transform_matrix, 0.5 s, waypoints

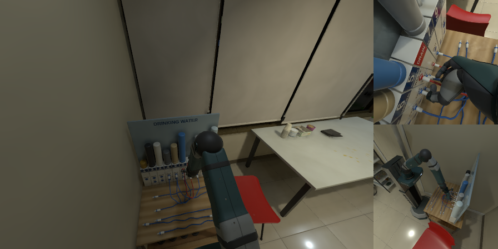R 619 62 958, 55 58 -60, 1 -72 -69, 11, tips 17 28 106, 18 66 108, 6 44 75. Camera 28 156 1775, 83 -16 -54, -19 -98 0
matrix: 0.836 0.011 0.549 0.619 -0.373 -0.723 0.582 0.062 0.403 -0.691 -0.600 0.958; gripper: 0.011; thumb: 0.017 0.028 0.106; index: 0.018 0.066 0.108; middle: 0.006 0.044 0.075

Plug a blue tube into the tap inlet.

matrix: 0.813 0.506 0.288 0.603 0.284 -0.777 0.562 0.016 0.508 -0.375 -0.775 0.968; index: 0.017 0.066 0.107; middle: 0.007 0.044 0.074
